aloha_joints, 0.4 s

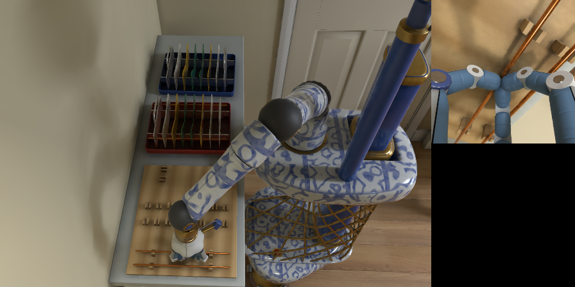R joints -66 50 -26 90 28 47 -62, 404 388 24, 0 0 -100, -1 100 0, 0, tips 0 -12 131, 5 3 132, -6 3 132. Torso joints 580. Base. Camera 295 820 1143, 4 -60 -80, -100 -4 -2
[-1.153, 0.865, -0.454, 1.572, 0.481, 0.816, -1.077, 0.00, 0.000, -0.012, 0.131, 0.005, 0.003, 0.132, -0.006, 0.003, 0.132, 0.580, 0.000, 0.000, 0.000]

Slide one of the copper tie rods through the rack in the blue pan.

[-1.160, 0.828, -0.466, 1.572, 0.460, 0.851, -1.063, 0.00, 0.000, 0.000, 0.123, -0.011, -0.007, 0.116, 0.010, -0.006, 0.117, 0.580, 0.000, 0.000, 0.000]
